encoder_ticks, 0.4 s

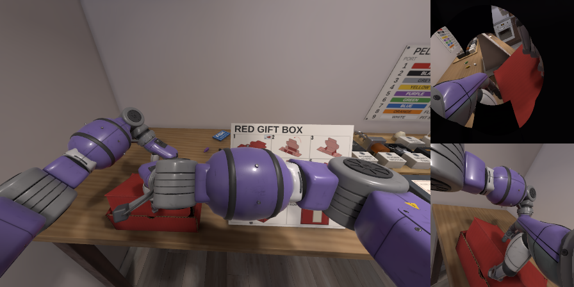R joints 105 7 -88 109 33 -67 73, 443 207 120, 11 25 -96, 78 58 24, 44, tips 17 4 124, 15 81 125, 7 44 67, -10 42 59. L joints 92 33 -47 53 95 -97 -69, 565 215 59, -21 -2 -98, -7 100 0, 34, tips 14 -13 125, 15 -80 126, 6 -44 75, -10 -40 66. Torso joints 394. Base. Head 6 34. Camera 186 8 471, 82 8 -56, 10 -100 0
3244,2128,1052,3284,2418,1282,2878,44,17,4,124,15,81,125,7,44,67,-10,42,59,3098,2425,1514,2648,3126,949,1268,34,14,-13,125,15,-80,126,6,-44,75,-10,-40,66,394,0,0,2048,2112,2439

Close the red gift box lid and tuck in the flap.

3242,2124,1034,3280,2414,1286,2889,28,15,9,124,15,81,125,7,44,71,-10,41,63,3099,2426,1514,2651,3126,947,1271,34,17,-14,125,15,-80,126,7,-44,74,-10,-40,66,392,0,0,2048,2112,2439
